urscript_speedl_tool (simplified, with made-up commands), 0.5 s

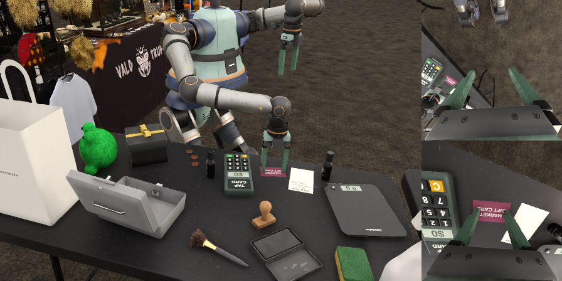R 216 632 910, 1 100 -1, 100 -1 -5, 56. L 299 386 1233, 0 100 0, 69 0 72, 80. Camera 645, 0 50 87, 100 0 0

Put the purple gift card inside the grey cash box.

right: speedl(in_tool([0.038, 0.011, 0.000, 0.01, 0.00, -0.72]), a=5)
right: rq_move(77)
left: speedl(in_tool([0.000, 0.000, 0.000, 0.00, 0.00, 0.00]), a=5)
left: rq_move(0)
